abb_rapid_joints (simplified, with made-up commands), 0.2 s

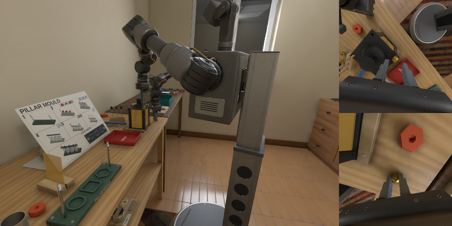R joints 92 23 -121 83 -61 6 -82, 571 -234 814, 0 0 -100, 80 -60 0, 18. L joints 120 -10 -124 83 -54 33 -123, 526 -28 1008, 0 0 -100, -79 61 0, 36. Torso joints 722. Base. Camera -134 827 1267, 46 -84 -30, -87 -49 2
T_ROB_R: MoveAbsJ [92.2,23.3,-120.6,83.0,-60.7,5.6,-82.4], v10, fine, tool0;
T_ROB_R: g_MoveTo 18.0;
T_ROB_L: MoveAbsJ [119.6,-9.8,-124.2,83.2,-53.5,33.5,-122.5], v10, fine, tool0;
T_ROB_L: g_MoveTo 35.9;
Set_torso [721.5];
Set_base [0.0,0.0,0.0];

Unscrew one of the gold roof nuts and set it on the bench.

T_ROB_R: MoveAbsJ [92.2,23.3,-120.6,82.8,-60.7,5.7,-82.5], v10, fine, tool0;
T_ROB_R: g_MoveTo 34.0;
T_ROB_L: MoveAbsJ [118.1,-10.2,-124.7,83.0,-53.0,32.1,-122.3], v30, fine, tool0;
T_ROB_L: g_MoveTo 27.9;
Set_base [-0.1,0.0,0.0];
